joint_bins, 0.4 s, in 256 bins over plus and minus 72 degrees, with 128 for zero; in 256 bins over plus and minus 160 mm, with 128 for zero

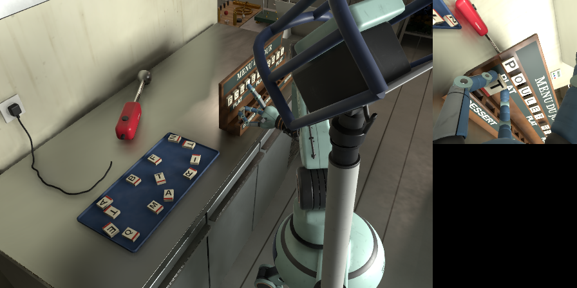R joints 77 46 125 120 93 -110, 287 -446 121, 96 -27 0, -23 -82 52, 93, tips 0 -24 147, 98 57 127, -23 13 147. Torso joints 268. Base. Camera 42 705 971, 23 -71 -66, -96 -29 -1

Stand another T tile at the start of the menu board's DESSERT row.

128 134 125 127 132 124 138 128 128 128 128 128 128 128 128 128 128 128 128 128
